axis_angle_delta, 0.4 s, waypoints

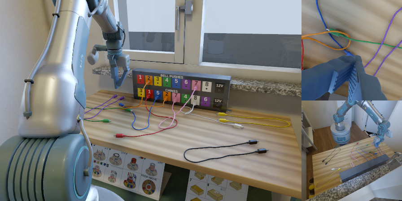R 547 428 124, 5 7 -100, -41 91 4, 0. Base. Camera -60 -317 460, 68 61 -40, 66 -75 -3

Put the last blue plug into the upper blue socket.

position: -1.9 1.0 -7.2; rotation: -0.71 0.50 0.50 4.9
base: 0.0 0.1 0.0
